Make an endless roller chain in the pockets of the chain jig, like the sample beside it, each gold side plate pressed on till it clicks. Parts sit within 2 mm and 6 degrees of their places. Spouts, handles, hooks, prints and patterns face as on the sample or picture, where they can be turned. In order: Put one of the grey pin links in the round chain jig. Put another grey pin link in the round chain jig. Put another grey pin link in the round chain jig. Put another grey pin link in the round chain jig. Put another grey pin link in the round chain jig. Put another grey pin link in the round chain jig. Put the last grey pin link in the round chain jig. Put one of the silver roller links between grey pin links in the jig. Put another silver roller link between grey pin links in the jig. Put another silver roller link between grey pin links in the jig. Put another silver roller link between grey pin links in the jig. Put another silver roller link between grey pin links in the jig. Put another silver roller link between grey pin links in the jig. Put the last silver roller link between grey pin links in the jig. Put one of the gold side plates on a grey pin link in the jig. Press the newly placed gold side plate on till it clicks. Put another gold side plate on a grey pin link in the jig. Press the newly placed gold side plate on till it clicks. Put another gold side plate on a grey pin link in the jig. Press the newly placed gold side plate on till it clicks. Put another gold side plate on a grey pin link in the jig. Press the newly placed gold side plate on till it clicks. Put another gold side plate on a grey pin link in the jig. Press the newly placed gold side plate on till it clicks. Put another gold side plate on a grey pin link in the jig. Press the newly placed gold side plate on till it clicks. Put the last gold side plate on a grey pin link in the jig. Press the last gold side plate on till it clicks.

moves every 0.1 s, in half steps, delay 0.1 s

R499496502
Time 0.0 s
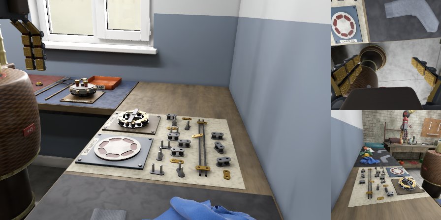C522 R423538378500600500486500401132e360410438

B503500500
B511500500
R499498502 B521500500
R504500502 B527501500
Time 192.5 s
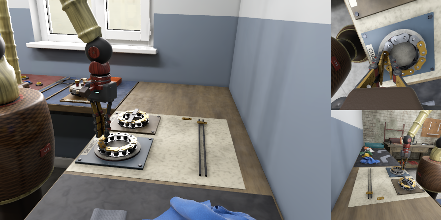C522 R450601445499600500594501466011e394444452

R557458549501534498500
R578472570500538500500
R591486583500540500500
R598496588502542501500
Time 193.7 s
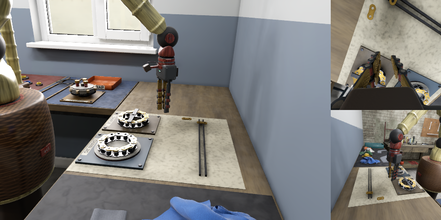C522 R505595494499600500537500407030e423459474

R596538583501542498500
R588548577502540496500
R566548558502536496500
R542538538502530496500
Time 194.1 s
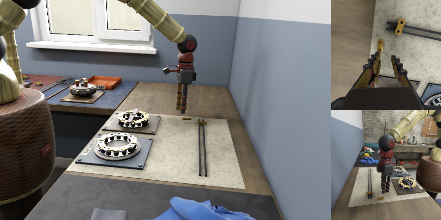C522 R524603512499600500509500400030e437476483

R521522517502520496500
R507510503
hold
hold
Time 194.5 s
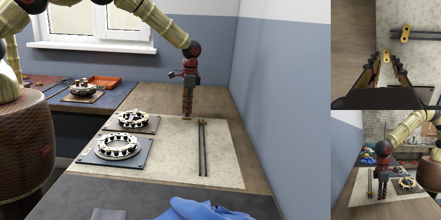C522 R528608515500600500497500400030e442485487

hold
hold
R499510497
R499522497
R497524496
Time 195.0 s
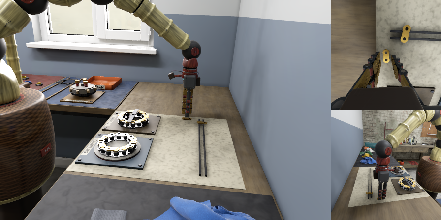C522 R528609515500600500497500400030e442485487

R499514497
R499504497
R498500499502500501470
hold
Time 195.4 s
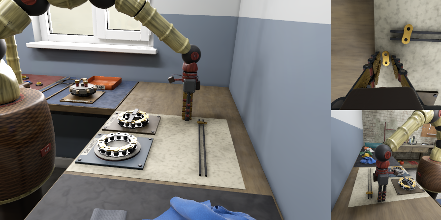C522 R529613515500600500497500400030e443488487

hold
hold
hold
hold
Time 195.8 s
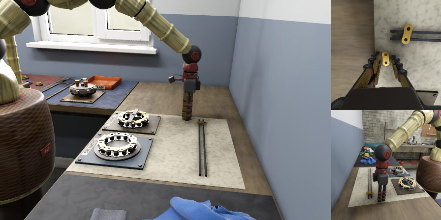C522 R529613515499600501497501400028e443488487

hold
hold
hold
R496500498
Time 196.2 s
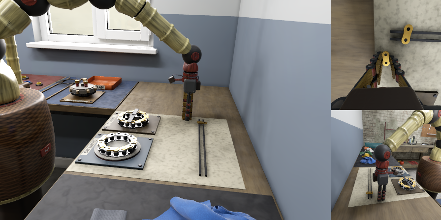C522 R529613515499600501497501400020e443488487

hold
hold
R496494498
R493482497
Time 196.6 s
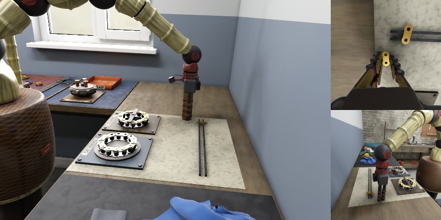C522 R529613515499600501497501400020e443488487

R483458485501496498500
R467434471501492498500
R442428450500488500500
R422438432499488502500
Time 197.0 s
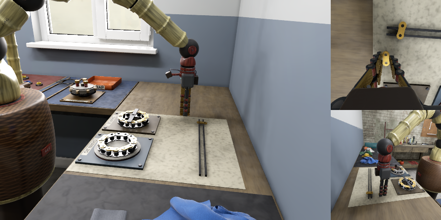C522 R524605511501600502500502400020e439480484

R410462420499488502500
R405482415499488502500
R401496414498486504500
R401496414496486503500
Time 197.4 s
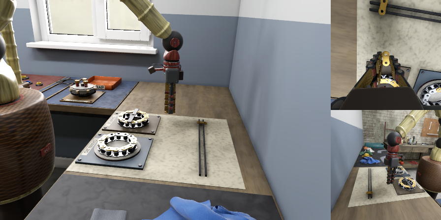C522 R506598495501600502509502400020e427464476

R400498413497488501500
R400498413499488502500
R400496413499488502500
R401496414499486502500
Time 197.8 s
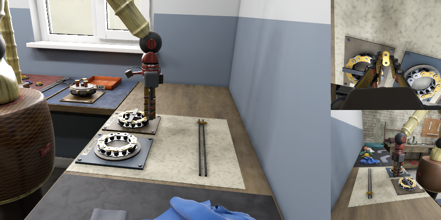C522 R485598477500600501519501402020e415454467

R401498414499486502500
R405500415499488502500
R416502425497488501500
R431506441496488503500
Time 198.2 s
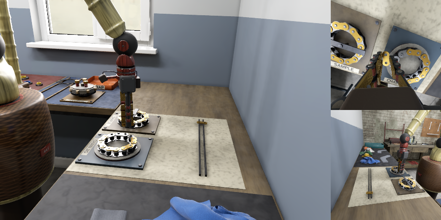C522 R466598460500600502528502404020e403447459

R456510462496492503500
R478512481499496502500
R493510492
R497504496500498500500
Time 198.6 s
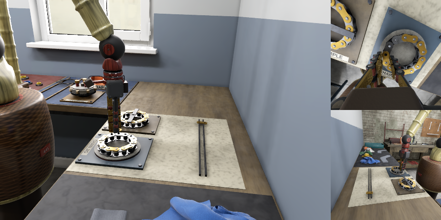C522 R458601454499600501533501405020e399445456

R497500496
hold
hold
hold
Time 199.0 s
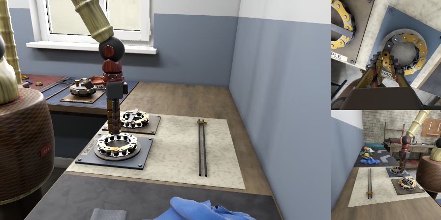C522 R458602453499600500533501406020e399446455

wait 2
R500496500
hold
R498498499
hold
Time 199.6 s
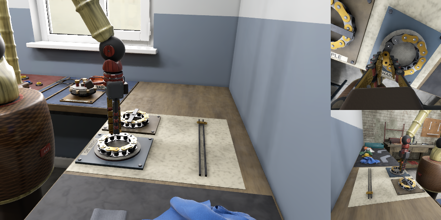C522 R458602453499600500533501406020e399446455

hold
R498496499
R498498499
R498504499
R496508498
R496508498
